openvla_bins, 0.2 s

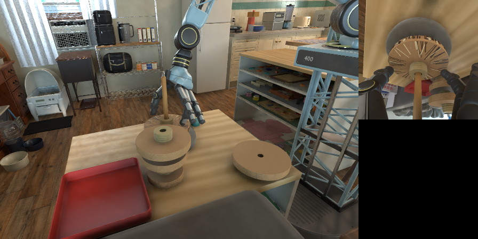R -40 -18 743, -24 96 11, 78 26 -57, 120, tips 0 -75 176, 30 125 157, 0 69 178, -30 124 157. Base. Camera 431, -3 -89 -46

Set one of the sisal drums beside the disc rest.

125 134 126 128 128 128 176 128 131 128 128 128 128 128 123 128 128 128 128 128 128 128
